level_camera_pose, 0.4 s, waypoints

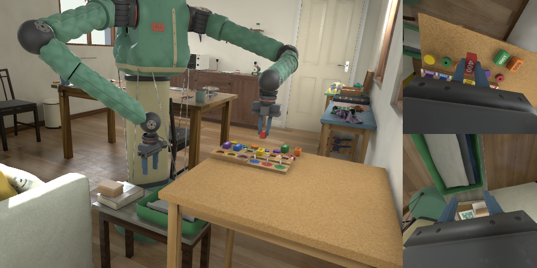R -195 510 1174, 0 100 0, -46 0 -89, 60. L 272 317 1163, 0 100 0, 92 0 -39, 21. Base. Camera 1151, 1 28 96, 100 -5 0
R451628544500600500454500411060 L568579541500600500592500461021 B500500500

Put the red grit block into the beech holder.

R451628543 L577579510501600500589499455016
